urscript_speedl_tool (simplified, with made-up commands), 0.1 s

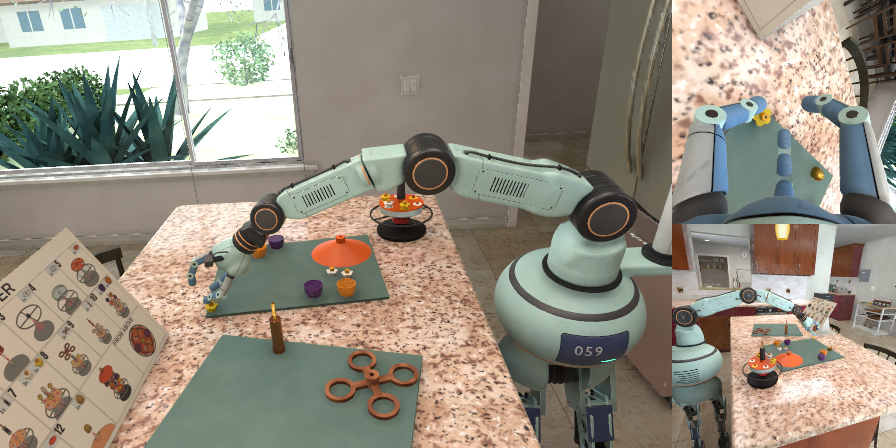R -341 604 986, -69 73 1, -34 -34 88, 46, tips 0 -31 146, 27 16 147, -27 16 146. Base. Camera 1590, -3 42 91, 100 6 0

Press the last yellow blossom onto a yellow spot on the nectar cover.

speedl(in_tool([0.000, 0.000, 0.000, 0.00, 0.00, 0.00]), a=5)
rq_move(171)
set_thumb([0.000, 0.000, 0.000])
set_index([0.000, 0.000, 0.000])
set_middle([0.000, 0.000, 0.000])
set_base([0.000, 0.000, 0.00])
